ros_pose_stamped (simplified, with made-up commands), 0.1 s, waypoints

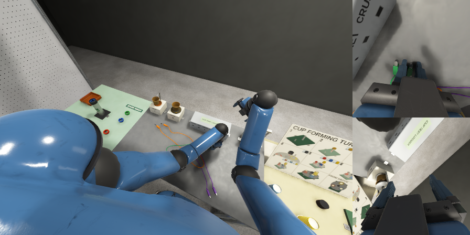R 665 -125 306, 49 7 -87, 49 80 34, 94. L 546 -51 20, 0 0 -100, -87 -49 0, 25. Base. Camera 99 32 815, 57 26 -78, 41 -91 0
right_pose: {position: {x: 0.6647, y: -0.1254, z: 0.3065}, orientation: {x: 0.296, y: 0.920, z: 0.113, w: 0.230}}
right_gripper: {position: 0.0940}
left_pose: {position: {x: 0.5459, y: -0.0507, z: 0.0199}, orientation: {x: -0.863, y: 0.506, z: 0.001, w: 0.001}}
left_gripper: {position: 0.0250}
base: {forward: 0.0000, left: 0.0000, turn_left: 0.000}

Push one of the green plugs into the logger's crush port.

right_pose: {position: {x: 0.6646, y: -0.1255, z: 0.3067}, orientation: {x: 0.293, y: 0.921, z: 0.113, w: 0.229}}
left_pose: {position: {x: 0.5461, y: -0.0512, z: 0.0163}, orientation: {x: -0.863, y: 0.506, z: 0.001, w: 0.001}}
